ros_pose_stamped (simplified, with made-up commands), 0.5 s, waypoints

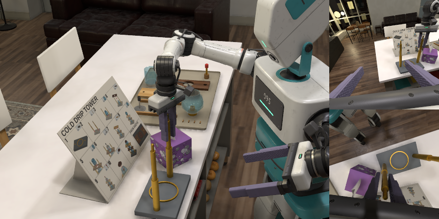R 443 -111 201, 0 0 -100, 82 57 0, 26. L 356 318 349, 74 -52 -42, -58 -82 0, 128. Base. Camera 707 1114 1055, -17 -84 -52, -97 23 -4
right_pose: {position: {x: 0.4435, y: -0.1114, z: 0.2006}, orientation: {x: 0.463, y: 0.886, z: 0.001, w: 0.002}}
right_gripper: {position: 0.0255}
left_pose: {position: {x: 0.3558, y: 0.3184, z: 0.3491}, orientation: {x: 0.804, y: -0.253, z: 0.513, w: 0.164}}
left_gripper: {position: 0.1280}
base: {forward: 0.0000, left: 0.0000, turn_left: 0.000}

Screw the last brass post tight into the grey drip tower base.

right_pose: {position: {x: 0.4431, y: -0.1110, z: 0.2010}, orientation: {x: -0.072, y: 0.997, z: 0.001, w: -0.002}}
left_pose: {position: {x: 0.3565, y: 0.3184, z: 0.3492}, orientation: {x: 0.803, y: -0.253, z: 0.514, w: 0.164}}
